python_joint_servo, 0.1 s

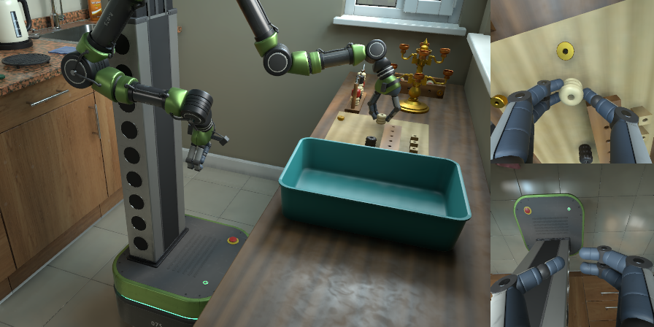R joints -4 -46 130 40 -91 91, 142 -146 743, -13 -1 -99, 6 -100 1, 19, tips 0 -19 130, 12 18 131, -12 17 130. L joints 19 22 80 25 -71 140, 640 366 809, 0 0 -100, 94 -34 0, 27, tips 0 23 145, 12 -21 147, -12 -22 147. Torso joints 583. Base. Camera 680 -1215 1376, -30 83 -46, 94 35 3
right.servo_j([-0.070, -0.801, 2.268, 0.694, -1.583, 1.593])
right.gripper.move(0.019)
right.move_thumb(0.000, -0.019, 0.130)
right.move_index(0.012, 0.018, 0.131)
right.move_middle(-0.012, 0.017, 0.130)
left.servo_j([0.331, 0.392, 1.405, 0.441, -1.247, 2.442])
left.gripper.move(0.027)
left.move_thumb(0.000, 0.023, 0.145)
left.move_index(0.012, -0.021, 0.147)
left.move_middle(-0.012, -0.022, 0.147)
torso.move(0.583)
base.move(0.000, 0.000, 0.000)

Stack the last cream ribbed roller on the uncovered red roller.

right.servo_j([-0.071, -0.801, 2.269, 0.694, -1.582, 1.594])
right.move_index(0.012, 0.018, 0.130)
right.move_middle(-0.012, 0.018, 0.130)
left.servo_j([0.356, 0.412, 1.535, 0.440, -1.395, 2.483])
left.gripper.move(0.011)
left.move_thumb(0.000, 0.008, 0.140)
left.move_index(0.012, -0.009, 0.143)
left.move_middle(-0.012, -0.013, 0.143)
